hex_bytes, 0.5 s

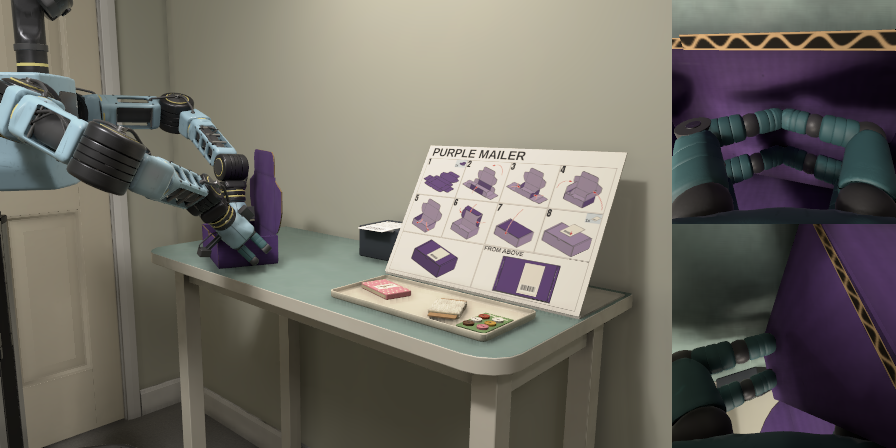R -176 303 1330, 44 69 57, -58 -27 77, 6, tips 19 -12 106, 19 10 107, -19 10 106, -19 -13 107. L -240 333 1428, 7 98 -20, -34 21 92, 0, tips 19 3 106, 19 -6 107, -19 -5 107, -19 4 106. Base. Camera 1126, 0 17 98, 100 0 0

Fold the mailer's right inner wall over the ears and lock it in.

7FD80A7E97DD8EA86FE5780079F81A80087984580086883780076B845800800800800800800FFD800800800800800800800800800800800800800800800
